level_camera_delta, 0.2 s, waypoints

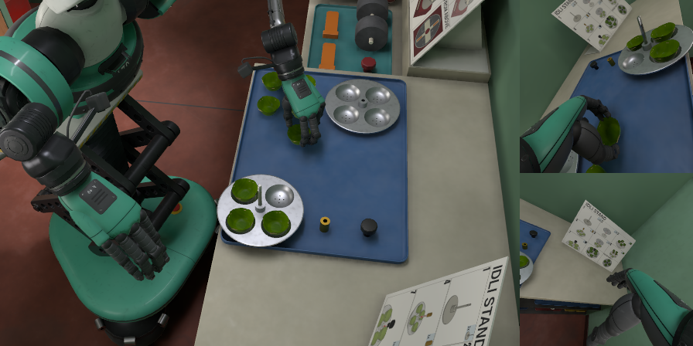R -200 754 455, 0 100 0, 85 0 -53, 96, tips 15 -12 123, 21 106 124, 4 106 125, -13 107 122, -28 104 102. L 77 1036 914, -1 100 -1, -55 0 83, 51, tips 15 -14 124, 24 -78 126, 6 -80 125, -9 -41 65, -21 -39 58. Base. Camera 1073, -1 79 61, 100 1 0

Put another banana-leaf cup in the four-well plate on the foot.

R500500500 L498480494500500500498t500499500i500500500m500501500r500500500l500500500 B500500500
